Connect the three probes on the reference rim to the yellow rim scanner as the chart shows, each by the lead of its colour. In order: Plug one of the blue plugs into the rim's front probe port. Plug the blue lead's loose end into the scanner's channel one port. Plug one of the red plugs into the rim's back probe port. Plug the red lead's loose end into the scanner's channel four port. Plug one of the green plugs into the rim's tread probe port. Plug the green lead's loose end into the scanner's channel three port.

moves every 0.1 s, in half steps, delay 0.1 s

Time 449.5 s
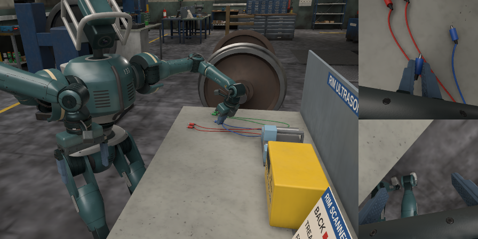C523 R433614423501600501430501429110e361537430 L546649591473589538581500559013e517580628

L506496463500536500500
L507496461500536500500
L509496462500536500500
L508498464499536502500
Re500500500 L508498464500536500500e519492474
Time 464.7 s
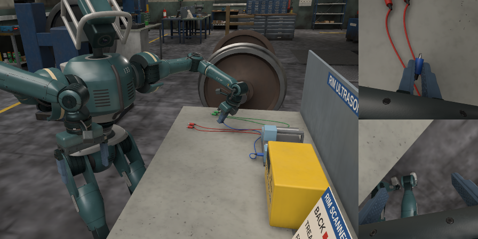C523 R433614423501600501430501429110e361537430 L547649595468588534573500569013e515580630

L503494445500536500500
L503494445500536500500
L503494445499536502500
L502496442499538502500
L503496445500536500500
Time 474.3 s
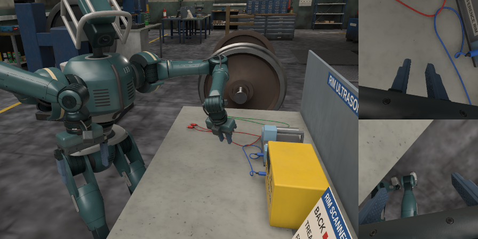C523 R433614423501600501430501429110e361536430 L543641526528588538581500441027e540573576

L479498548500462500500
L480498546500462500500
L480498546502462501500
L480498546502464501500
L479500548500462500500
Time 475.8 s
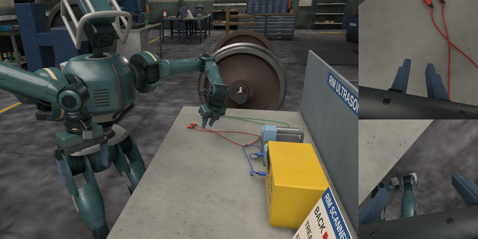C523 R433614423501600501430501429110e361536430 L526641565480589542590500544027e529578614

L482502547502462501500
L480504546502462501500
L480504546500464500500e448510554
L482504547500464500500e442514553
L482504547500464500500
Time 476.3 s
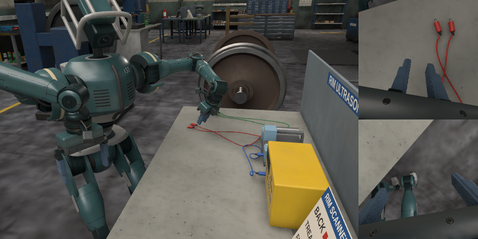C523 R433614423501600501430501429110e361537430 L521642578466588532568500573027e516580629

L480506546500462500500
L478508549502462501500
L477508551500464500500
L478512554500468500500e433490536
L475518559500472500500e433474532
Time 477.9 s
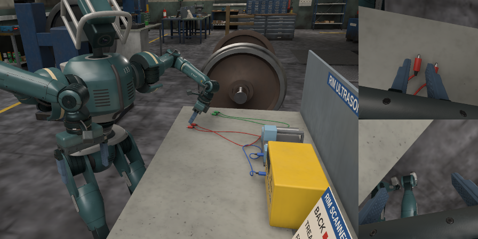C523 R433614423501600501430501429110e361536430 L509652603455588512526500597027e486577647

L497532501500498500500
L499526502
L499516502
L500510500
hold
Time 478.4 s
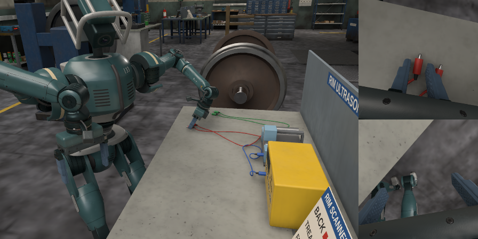C523 R433614423501600501430501429110e361536430 L509659603454588512524499597027e489577646

hold
L500502500500500500474
hold
hold
hold
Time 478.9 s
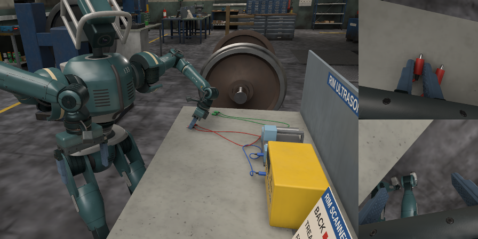C523 R433614423501600501430501429110e361536430 L509660603454588512525500597014e489577646

hold
hold
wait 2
L506484497500502500500
L513468493500506500500e501506498
L519464485500516500500e513510498
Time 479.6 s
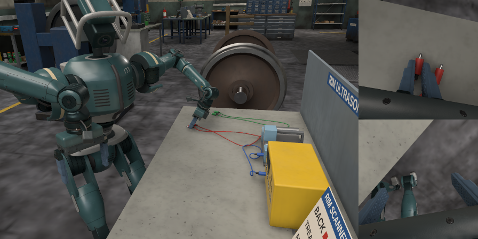C523 R433614423501600501430501429110e361536430 L509658603454588512525500597013e489577646

L526470482500526500500
L528478481502532501500
L526486482502536501500
L525490484500536500500
L524490485500536500500
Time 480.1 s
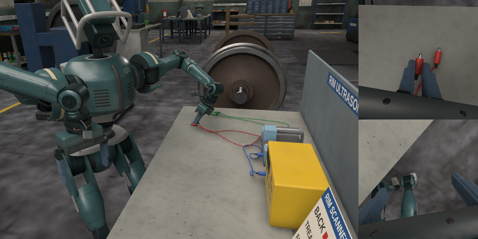C523 R433614423501600501430501429110e361536430 L516651598459588524548499588013e497578643

L525492484500536500500
L525494484500536500500
L525494484500536500500
L525494484500536500500
L525496484500536500500
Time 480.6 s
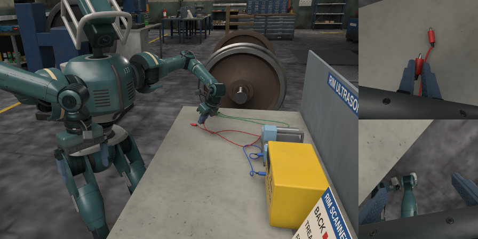C523 R433614423501600501430501429110e361536430 L523649594470588537575499566013e506578637

L526496485499536502500
L526496485499536502500
L524498485500536500500
L525498484498538499500
L525498484498536499500
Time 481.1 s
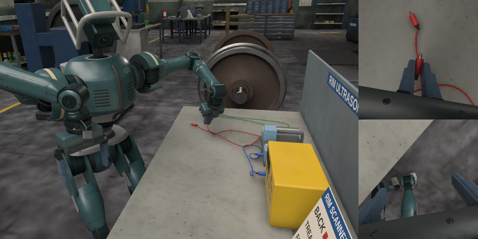C523 R433614423501600501430501429110e361536430 L530648589484588545594499535013e513579632

L525498484500536500500
L526498485500536500500
L526500485500536500500
L525500484500536500500
L525500484500536500500
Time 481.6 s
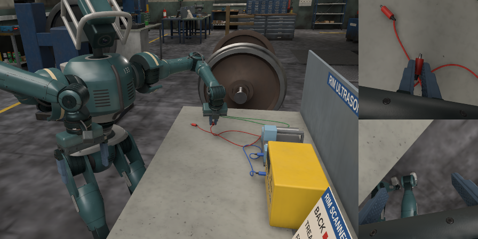C523 R433614423501600501430501429110e361536430 L537647585500588548600499500013e517579629

L526500485500536500500
L526500485500536500500
L525500484500538500500
L525502484500538500500
L526502485500536500500
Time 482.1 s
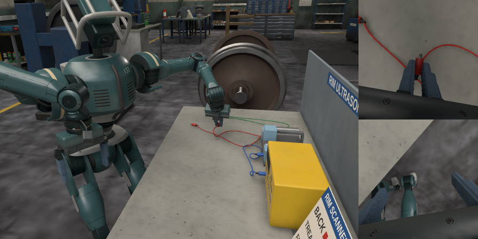C523 R433614423501600501430501429110e361536430 L544647580517588545594500465013e519579627

L526500485499536502500
L526500485500536500500
L526502485500536500500
L525504484500536500500
L525502486500536500500
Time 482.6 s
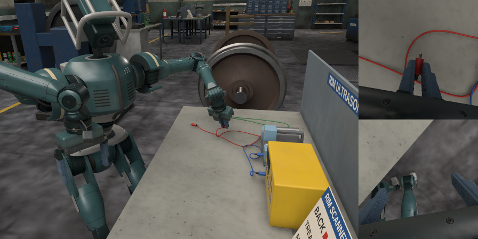C523 R433614423501600501430501429110e361536430 L551648576531588536576500435013e518579627

L525502486500536500500
L526502485500538500500
L526504485499538502500
L525504486497536501500
L525504486498536499500e491502509
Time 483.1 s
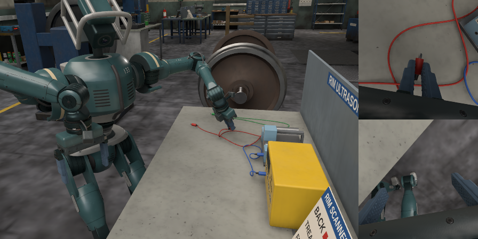C523 R433614423501600501430501429110e361536430 L559648572542588523548501412013e517579629

Re500504500 L526504485500536500500e491506509
L526504485500536500500
L526504485500536500500
L527504487500536500500
L527504487500538500500
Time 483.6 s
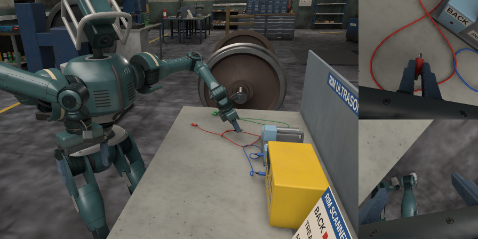C523 R433614423501600501430501429110e361537430 L566650568547588508515500401013e514579631

L527508487500536500500
L531508485500532500500
L534508484500526500500
L533510486500516500500
L529510488500508500500
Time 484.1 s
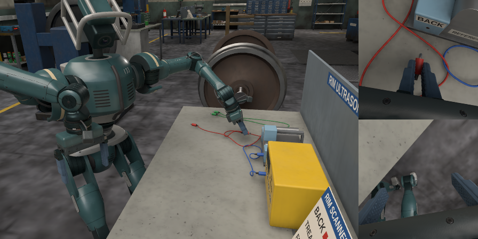C523 R433614423501600501430501429110e361537430 L574651564547588493484501401013e515579631

L517506493500504500500
L508504498
hold
hold
hold
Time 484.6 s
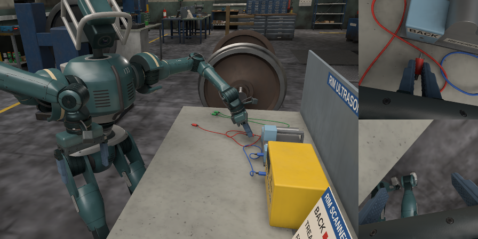C523 R433614423501600501430501429110e361537430 L579653562547588491480501402013e517580628

L509498500
L518498501
L522498501
L521498500
L517500498
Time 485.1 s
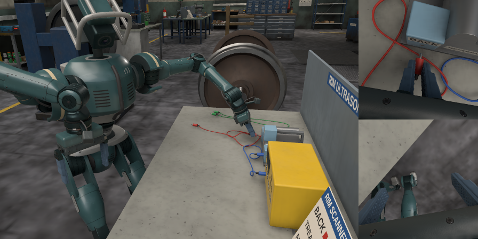C523 R433614423501600501430501429110e361537430 L583653563547588491480501402013e518580627

L513500498
L513500498
L513500498499498497500
L514500496
L515498497499500497500
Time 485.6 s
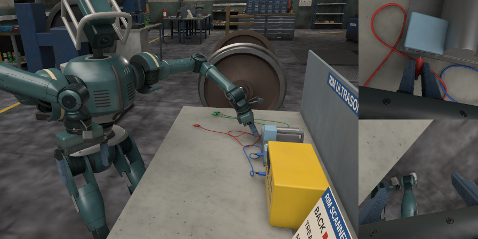C523 R433614423501600501430501429110e361537430 L586653562547588491481500402013e520580626

L520498497
L523496494498500495500
L526496494
L529496493
L523496494
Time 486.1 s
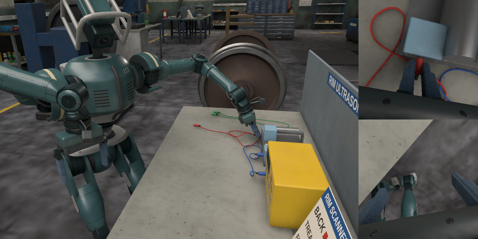C523 R432614423501600501430501429110e361537430 L588653561547588491481501402013e521581624

L522494496498500492500
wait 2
L515496497498500495500
L508498498
L503498499499500497500
L498500499
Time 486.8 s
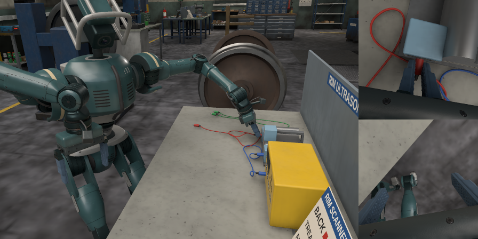C523 R433614423501600501430501429110e361537430 L588653561547588491480501402013e521580624

L496500500500500500500
hold
hold
L500500500500500500500
hold
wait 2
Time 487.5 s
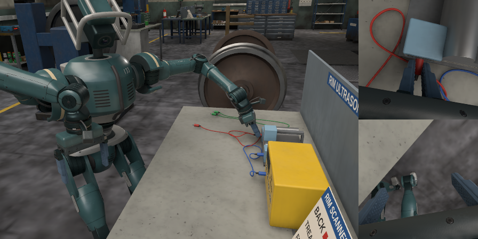C523 R433614423501600501430501429110e361537430 L588653561548588491480501402013e521580624

L499500502500500500515
hold
hold
hold
L496496500
L481486506
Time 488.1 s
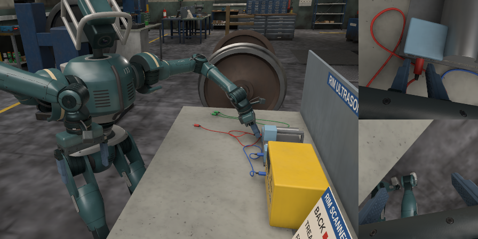C523 R433614423501600501430501429110e361537430 L588653562548588491480501402028e520580625

L468476512500496500500
L460474519500484500500
L456478522500474500500
L461484522500468500500
L468488521500464500500
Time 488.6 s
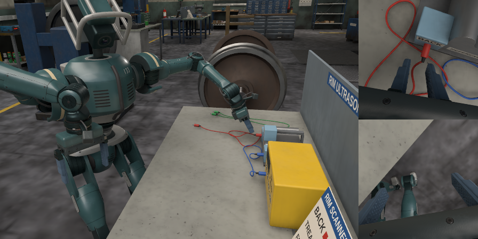C523 R433614423501600501430501429110e361537430 L579648566548587496491501400028e515579630

L472492519499464502500
L473494517501464503500
L473494517502464501500
L473492517500464500500
L473492517500462500500
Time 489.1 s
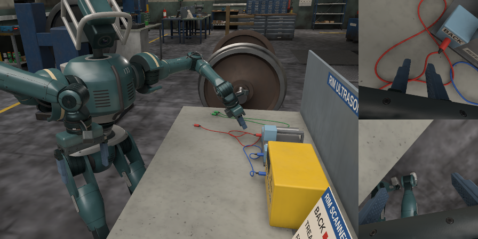C523 R433614423501600501430501429110e361537430 L571645571546588513525501403028e515579630

L473494517500462500500
L473496517500464500500
L472496519500464500500
L473494520500464500500
L473494520502464501500
